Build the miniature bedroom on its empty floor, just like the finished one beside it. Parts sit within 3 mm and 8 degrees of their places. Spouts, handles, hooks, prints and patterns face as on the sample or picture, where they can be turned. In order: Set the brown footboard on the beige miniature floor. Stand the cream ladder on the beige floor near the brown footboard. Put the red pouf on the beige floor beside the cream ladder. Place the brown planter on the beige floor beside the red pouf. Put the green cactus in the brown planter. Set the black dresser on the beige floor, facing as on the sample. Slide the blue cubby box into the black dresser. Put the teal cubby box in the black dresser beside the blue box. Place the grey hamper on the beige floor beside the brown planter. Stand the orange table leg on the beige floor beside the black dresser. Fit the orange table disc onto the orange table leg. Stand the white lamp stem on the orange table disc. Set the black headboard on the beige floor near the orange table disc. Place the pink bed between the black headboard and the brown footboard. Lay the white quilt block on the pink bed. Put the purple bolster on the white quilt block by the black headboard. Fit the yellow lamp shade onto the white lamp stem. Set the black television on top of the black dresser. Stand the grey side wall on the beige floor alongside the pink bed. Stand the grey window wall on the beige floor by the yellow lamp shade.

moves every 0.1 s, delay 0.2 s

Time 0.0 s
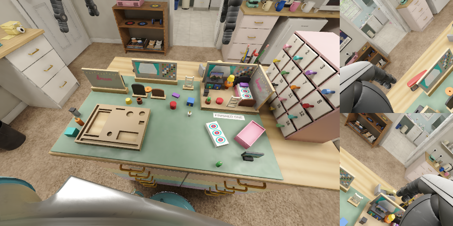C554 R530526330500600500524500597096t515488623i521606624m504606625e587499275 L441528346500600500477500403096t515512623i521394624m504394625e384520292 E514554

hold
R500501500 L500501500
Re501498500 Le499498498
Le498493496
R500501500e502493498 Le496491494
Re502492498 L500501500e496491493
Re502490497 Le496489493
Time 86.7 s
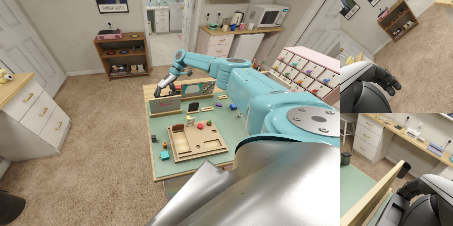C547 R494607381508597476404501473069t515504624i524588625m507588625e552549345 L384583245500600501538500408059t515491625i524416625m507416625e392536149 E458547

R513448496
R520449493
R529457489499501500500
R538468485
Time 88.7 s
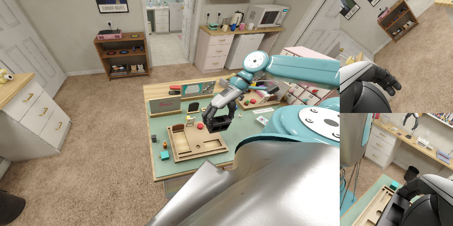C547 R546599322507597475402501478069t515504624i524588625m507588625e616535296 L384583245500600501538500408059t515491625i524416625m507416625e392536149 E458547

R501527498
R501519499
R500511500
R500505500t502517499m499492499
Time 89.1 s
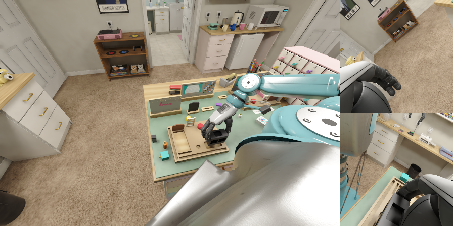C547 R547610320507597475402501478069t515504624i524588625m507588625e615536298 L384583245500600501538500408059t515491625i524416625m507416625e392536149 E458547

hold
hold
hold
R499501500500500501500
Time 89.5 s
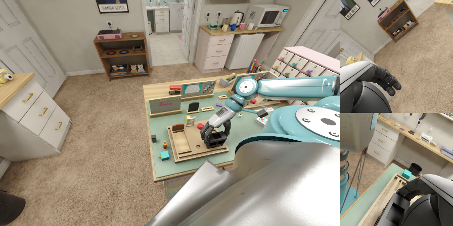C547 R547612320507597475402501478069t516504624i524588625m506588625e614536299 L384583245500600501538500408059t515491625i524416625m507416625e392536149 E458547

R499502500
R499503500
R500503500
R500503500499500500500
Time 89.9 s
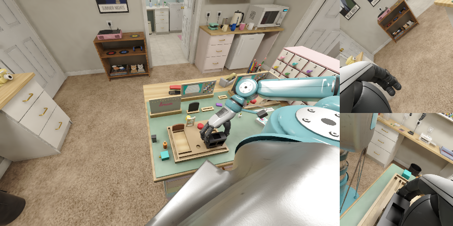C547 R546613320506597475402500478069t516504624i524588625m506588625e614536299 L384583245500600501538500408059t515491625i524416625m507416625e392536149 E458547

R500503500
R500503500
R500503499
hold
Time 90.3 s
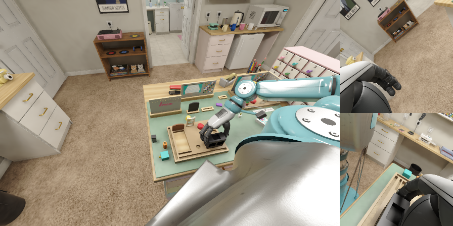C547 R546615320506597474402500478069t516504624i524588625m506588625e614536300 L384583245500600501538500408059t515491625i524416625m507416625e392536149 E458547

R500500500
Rt500517500
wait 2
R500502500
R500504500
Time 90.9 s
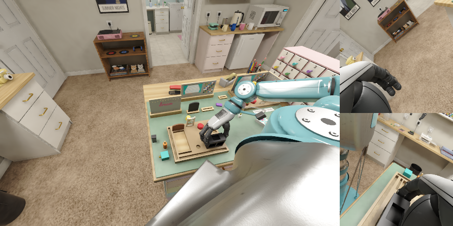C547 R546615320506597474402500478069t515504624i524587625m506588625e614536300 L384583245500600501538500408059t515491625i524416625m507416625e392536149 E458547

R500504500
R500504500
R500503500
R500502500
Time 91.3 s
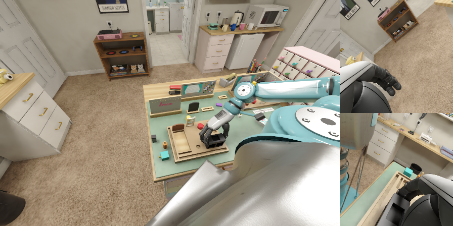C547 R546617320506597474402500478069t515504624i524587625m506588625e614537301 L384583245500600501538500408059t515491625i524416625m507416625e392536149 E458547

R500501500
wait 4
R500501500
hold
hold
R500500500
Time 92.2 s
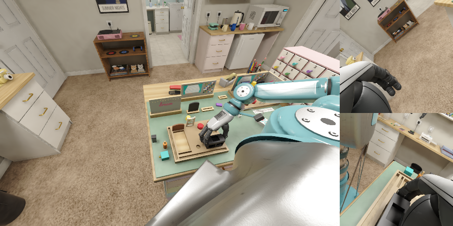C547 R546617320506597474402500478069t515504624i524587625m506588625e613537301 L384583245500600501538500408059t515491625i524416625m507416625e392536149 E458547

R500499500
R500498500
R500497500
R500496500
R500495500
hold
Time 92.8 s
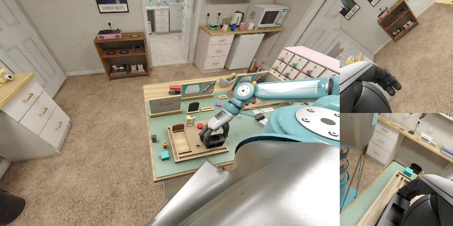C547 R546616320506597475402500478069t515504624i524587625m506588625e614537301 L384583245500600501538500408059t515491625i524416625m507416625e392536149 E458547

hold
Rt499517500m501493500
hold
R500499500
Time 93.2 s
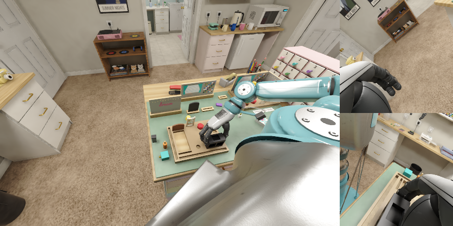C547 R546615320506597474402500478069t515504624i524587625m506588625e614536300 L384583245500600501538500408059t515491625i524416625m507416625e392536149 E458547

R500494500
R500488500
R501481500500502500500
R502477501500504500500t502517499e507499483
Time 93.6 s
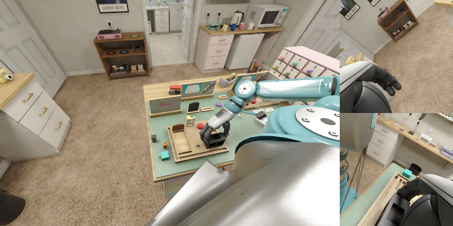C547 R546612320506597475402500478069t514504624i524587625m507588626e614536299 L384583245500600501538500408059t515491625i524416625m507416625e392536149 E458547

R505481504500509500500
R507488507500513500500
R509493508500517500500
R510495509500519500500
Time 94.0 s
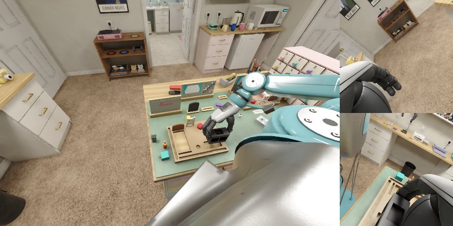C547 R548605322503597474400500490069t514504624i524587625m507588626e617535292 L384583245500600501538500408059t515491625i524416625m507416625e392536149 E458547

R510497509500520500500
R511498509500520500500
R511498509500519500500
R510498509500519501500
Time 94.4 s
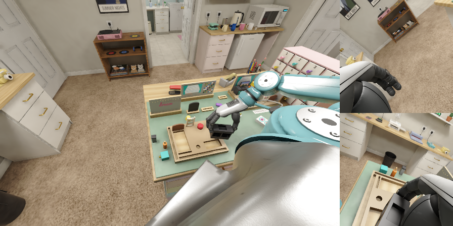C547 R553603326494597475403500523069t514504624i524587625m507588626e619533283 L384583245500600501538500408059t515491625i524416625m507416625e392536149 E458547

R510499509500519500500
R510499508500520500500t503517500m499492499
R510499508501520500500
R510499508501519500500
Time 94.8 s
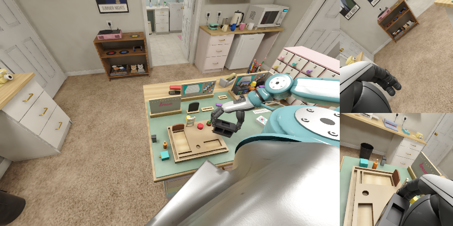C547 R556603330488596477411500546069t515504624i524587625m507588626e619531276 L384583245500600501538500408059t515491625i524416625m507416625e392536149 E458547

R510500509500519500500
R510500509500519500500
R510500508500519500500e499490489
R510500508500519500500
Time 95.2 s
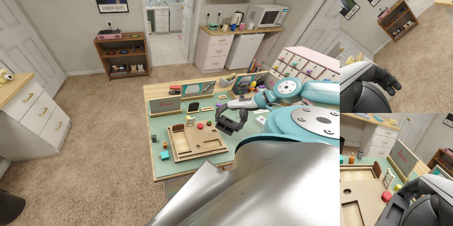C547 R561603334481597482431500572069t516503624i524587625m506587625e619527270 L384583245500600501538500408059t515491625i524416625m507416625e392536149 E458547

R510500508500520500500t500518500m500493499
R510501508500520500500
R510501509500519500500
R510501509500519500500
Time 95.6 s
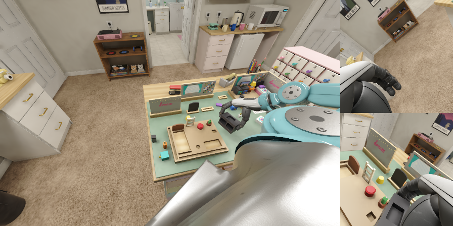C547 R565603337477597487452500588069t516504624i524587625m506588625e617519269 L384583245500600501538500408059t515491625i524416625m507416625e392536149 E458547

R508502507500517500500
R506502506500515501500e470452548
R506503506500515501500e471467543
R509504507501517500500e475479537
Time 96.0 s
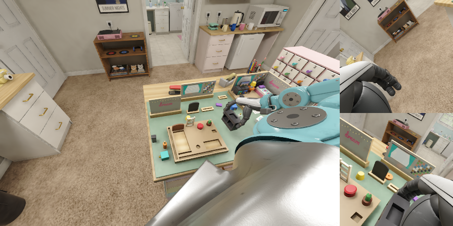C547 R568604341474596493475500597069t516504624i524587625m506588625e608500284 L384584245500600501538500408059t515491625i524416625m507416625e392536149 E458547

R510506508500519499500e479488532
R510507508500520499500e484495528
R510509508500519500500e488501525
R510511508500518500500e492506523
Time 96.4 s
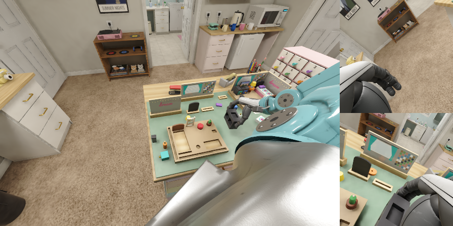C547 R572607345474596502506500600069t516504624i524587625m506588625e599494298 L384583245500600501538500408059t515491625i524416625m507416625e392536149 E458547

R508514507500516500500
R506517505500513500500
R505519504500509500500
R503518502501505499500
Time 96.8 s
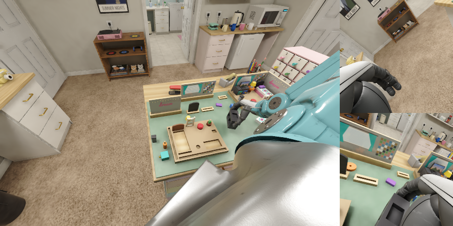C547 R575612348474596507526500597069t516504624i524587625m506588625e597498307 L384584245500600501538500408059t515491625i524416625m507416625e392536149 E458547

R501514501
R500507500500501500500t499518499
hold
hold
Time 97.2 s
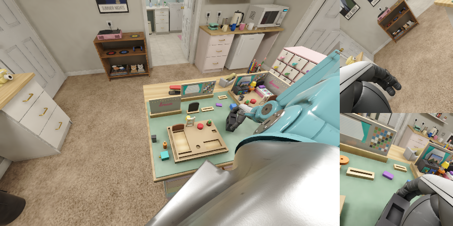C547 R576618348475596509530499595069t515504624i524587625m506588625e598504312 L384584245500600501538500408059t515491625i524416625m507416625e392536149 E458547

hold
hold
R499502500t502517500
R499504501499501499500
R499505501
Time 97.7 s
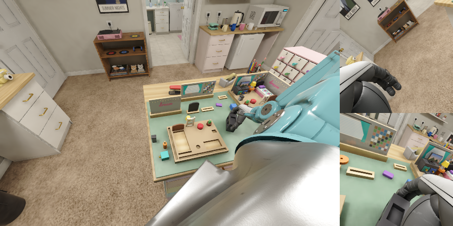C547 R576618348475596508531500595069t514504624i524587625m506588625e598504312 L384584245500600501538500408059t515491625i524416625m507416625e392536149 E458547

R500504500500501500500
hold
R500501500
hold
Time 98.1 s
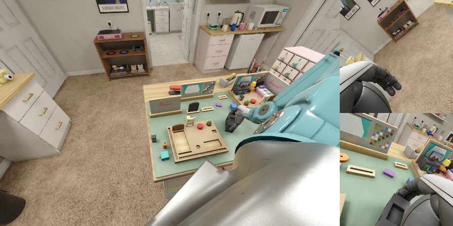C547 R575620348475597508532500595069t515504624i524587625m506588625e598506313 L384584245500600501538500408059t515491625i524416625m507416625e392536149 E458547

hold
Rt501513500i499493500m500494499
Rt500504500i500498500m500498500
Rt500499500i500501500m500501500
Rt500499500i500501500m500501500
Rt500498500i500502500m500502500
Rt500498500i500502500m500503500
Rt500495500i500507500m500506500
Ri500507500m500506500
Rt500498500
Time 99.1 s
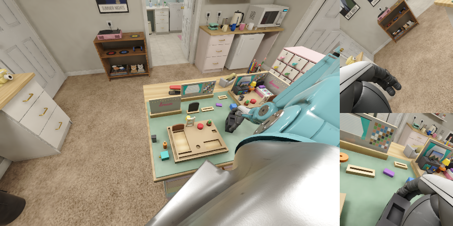C547 R575620348475597508532500595077t515499624i524591625m506592625e598506313 L384584245500600501538500408059t515491625i524416625m507416625e392536149 E458547

hold
R500499500
R500496500
R500492500
R500487500
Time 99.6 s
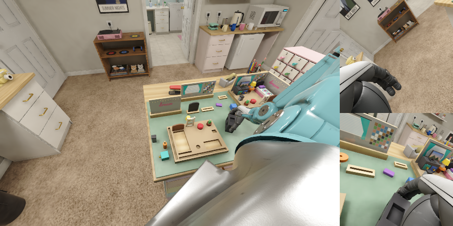C547 R575620348475597508532500595084t515497624i524596625m507596625e598505313 L384584245500600501538500408059t515491625i524416625m507416625e392536149 E458547

R500483500
R500481500
R500482500
R500488500
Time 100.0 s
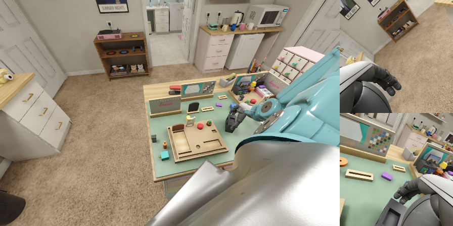C547 R575614348475597508532500595084t515497624i524597625m507596625e596499310 L384584245500600501538500408059t515491625i524416625m507416625e392536149 E458547

hold
hold
hold
R500496501500497500500
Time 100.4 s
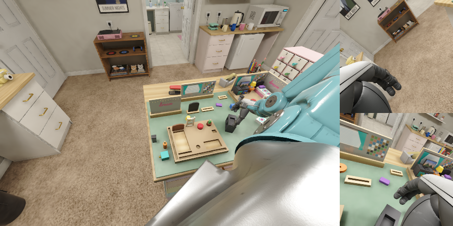C547 R575610348475597508532500595084t515497624i524597625m507596625e595496308 L384584245500600501538500408059t515491625i524416625m507416625e392536149 E458547

R500493501500493499500
R500493501500489499500
R500494500500487499500
R501495500499485499500
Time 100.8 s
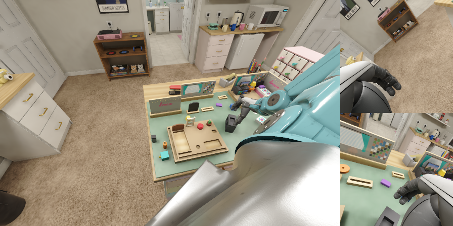C547 R575607348476597505520500598084t515497624i524597625m507596625e595494305 L384584245500600501538500408059t515491625i524416625m507416625e392536149 E458547

R500496501499483499500
R500497501500481499500
R500497501500481498500
R500498500500484498500
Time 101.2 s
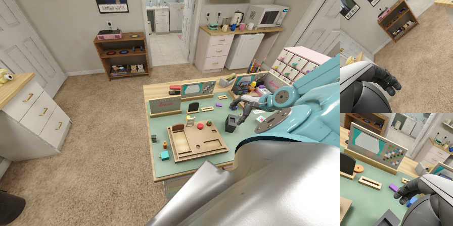C547 R575606348477597499495500600084t515497624i524597625m507596625e600495297 L384584245501600501538500408059t515491625i524416625m507416625e392536149 E458547

R500498500500487499500
R500498500500488499500
R501499501501487499500
R500500501501485499500e524550465
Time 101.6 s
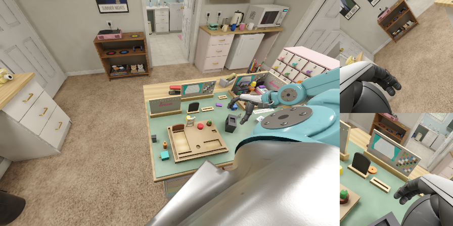C547 R576605348480598494475500597084t515497624i524597625m507596625e610504285 L384584245501600501538500408059t515491625i524416625m507416625e392536149 E458547

R499499501500483499500
R497498500500481499500
R498498500501480499500
R500499500501480499500
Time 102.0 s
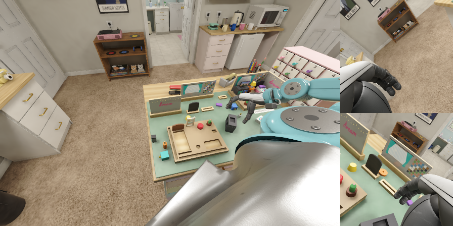C547 R576604348483598491454500589084t515497624i524597625m507596625e618523273 L384583245501600501538500408059t515491625i524416625m507416625e392536149 E458547

R500499501501481498500
R499499501501481498500
R499500500501480499500
R499500500501480499500
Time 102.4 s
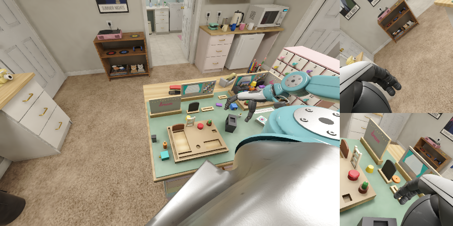C547 R576604348488599488430500572084t515497624i524597625m507596625e619532275 L384583245500600501538500408059t515491625i524416625m507416625e392536149 E458547

R500500500501481499500
R499500501501481499500
R499500500501481499500
R500500500501481499500
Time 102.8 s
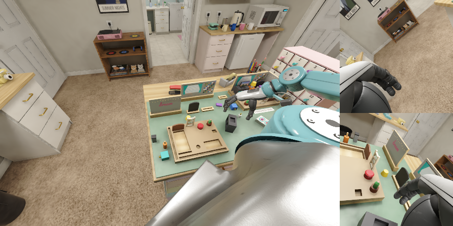C547 R575604348493599487413500548084t515497624i524597625m507596625e619536280 L384583245500600501538500408059t515491625i524416625m507416625e392536149 E458547

R500500500501481499500
R499500500502481499500
R499500500502480500500
R500500500501480500500
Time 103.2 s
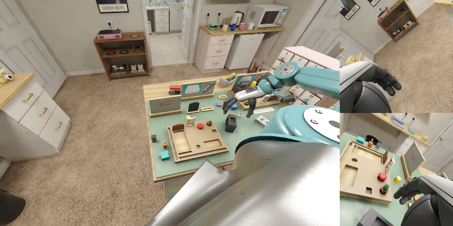C547 R575604348498599488402500522084t515497624i524597625m507596625e618538286 L384583245500600501538500408059t515491625i524416625m507416625e392536149 E458547

R500500500501481500500
R500500500501481500500
R500500500502481500500
R500501500502481500500
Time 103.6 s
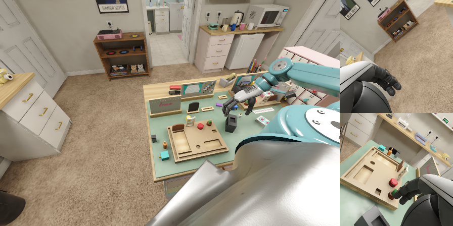C547 R575604348500599490400500492084t515497624i524597625m507596625e616539293 L384583245500600501538500408059t515491625i524416625m507416625e392536149 E458547

R500501499501481500500
R499501499501481500500
R500501500502481500500
R500501500502480500500
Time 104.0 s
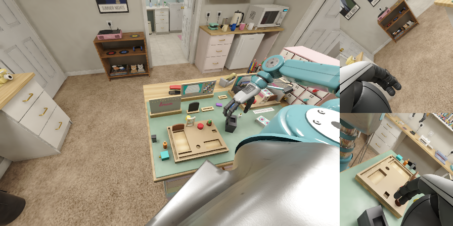C547 R575604348503600493408500461084t515497624i524597625m507596625e614539299 L384583245500600501538500408059t515491625i524416625m507416625e392536149 E458547

R500501499501480500500
R500501500501481501500
R500501500501481501500
R500502499501481501500
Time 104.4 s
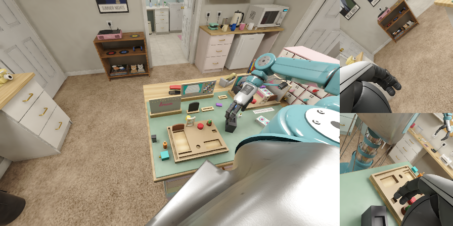C547 R575605348503600496421500439084t515497624i524597625m507596625e612539304 L384583245500600501538500408059t515491625i524416625m507416625e392536149 E458547

R500502500501481501500
R500502500501481501500
R500503500501481501500
R500503500501482501500
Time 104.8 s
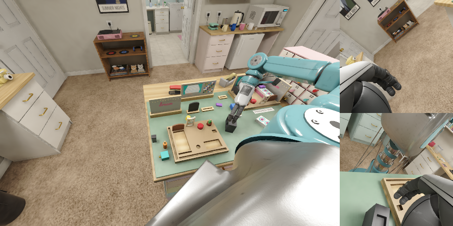C547 R575606348502600499444500417084t515497624i524597625m507596625e610539309 L384583245500600501538500408059t515491625i524416625m507416625e392536149 E458547

R500504500501484501500
R500505500500486501500
R500506500500489500500
R500508500500493500500
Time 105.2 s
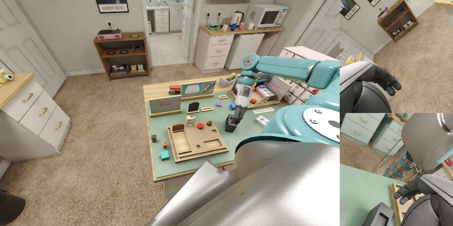C547 R575607348500600500463500407084t515497624i524597625m507596625e607539312 L384583245500600501538500408059t515491625i524416625m507416625e392536149 E458547

R500508499500496500500
R501504499500498500500
hold
hold
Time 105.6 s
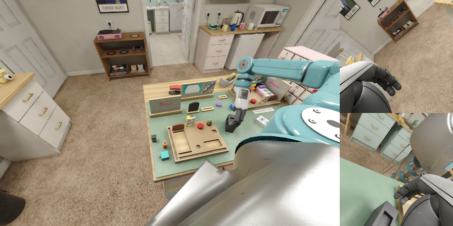C547 R576610348500600500470500405084t515497624i524597625m507596625e606539314 L384583245500600501538500408059t515491625i524416625m507416625e392536149 E458547

R499505500500501500500
R498510499500502500500
R499513499
R500514499
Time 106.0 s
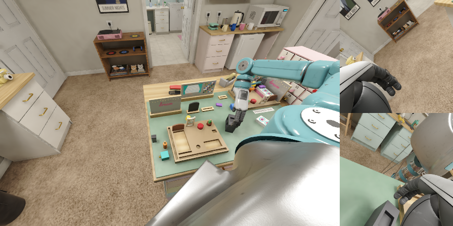C547 R575612348500600500469500405084t515497624i524597625m507596625e606539314 L384583245500600501538500408059t515491625i524416625m507416625e392536149 E458547

R500513500
R500512500
R500509500
R500507500
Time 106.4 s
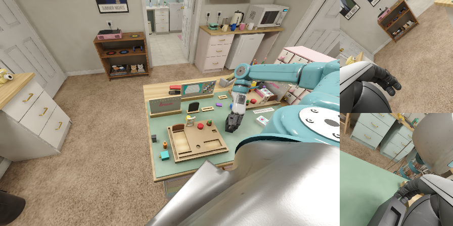C547 R575618348500600500469500405084t515497624i524597625m507596625e605540316 L384583245500600501538500408059t515491625i524416625m507416625e392536149 E458547

hold
hold
hold
hold
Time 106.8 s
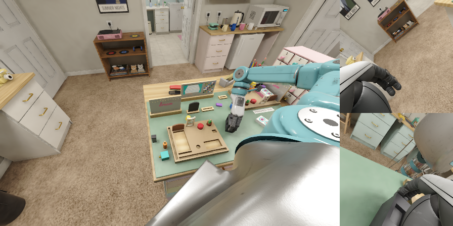C547 R575619348500600500469500405083t515498624i524596625m507596625e604540316 L384583245500600501538500408059t515491625i524416625m507416625e392536149 E458547

Rt500505500i500496500m500497500
Rt500507500i500494500m500495500
Ri500494500m500495500
Rt500506500i500494500m500495500
Rt500506500i500494500m500495500
Rt500501500i500499500m500495500
Rt500506501i500498501m500499500
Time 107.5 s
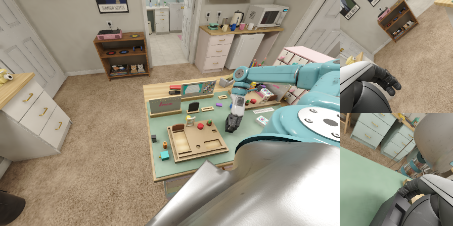C547 R575619348500600500469500405071t515504624i524589625m506590625e604540316 L384583245500600501538500408059t515491625i524416625m507416625e392536149 E458547

Rt501513501i499495501m500497500
Rt501519499i499491500m500494499
Rt501518499m500492499
hold
R500495500
R499489499e505502495
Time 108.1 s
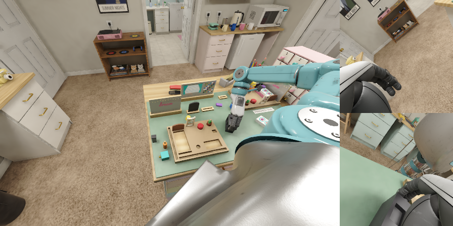C547 R575619348500600500469500405069t515506624i524589625m507590625e604540316 L384583245500600501538500408059t515491625i524416625m507416625e392536149 E458547

R497482497500503500500
R495479495500506500500
R491480491500510500500
R487483488500513500500
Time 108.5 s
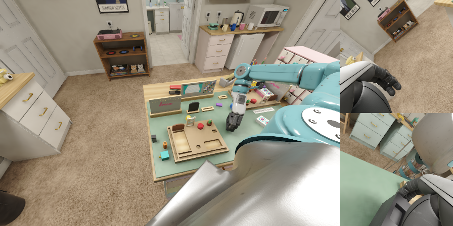C547 R574612347500600500465500406069t515506624i524589625m507590625e607540313 L385583245500600501538500408059t515491625i524416625m507416625e392536149 E458547

R485487485499516500500
R483491484499518501500
R482494483500518501500e510504480
R483497483500518500500e510502479
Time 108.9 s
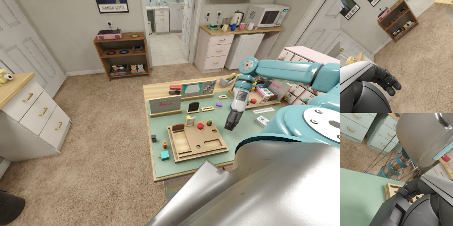C547 R569607341501600500448500415069t515506624i524589625m507590625e611539306 L385583245500600501538500408059t515491625i524416625m507416625e392536149 E458547

R483499483500518500500e508502481
R483499483499518501500e508500480
R482500483500519501500
R483501483500519500500
